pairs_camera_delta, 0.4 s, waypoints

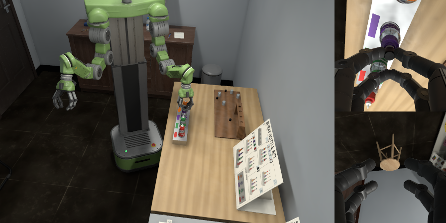R -567 -26 1507, -14 97 19, 97 17 -18, 40, tips 18 -28 146, 18 28 147, -18 28 146, -18 -28 146. L 117 -21 1753, 1 86 52, 98 -10 15, 8, tips 18 11 145, 18 -13 146, -18 -5 145, -18 5 145. Base. Camera 1254, 2 -76 -65

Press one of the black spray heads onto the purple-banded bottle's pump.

R: position x=+0 y=+0 z=+0 grip=+1 index index_x=+0 index_y=+0 index_z=+0 middle middle_x=+0 middle_y=+0 middle_z=+0 ring ring_x=+0 ring_y=+0 ring_z=+0 | L: position x=+0 y=-2 z=-3 rotation rx=-0.1 ry=+0.0 rz=+0.0 grip=-8 thumb thumb_x=+1 thumb_y=-14 thumb_z=-6 index index_x=-1 index_y=+23 index_z=-10 middle middle_x=+0 middle_y=+18 middle_z=-10 ring ring_x=+0 ring_y=-19 ring_z=-10 | base forward=+0 left=+0 turn_left=+0.0
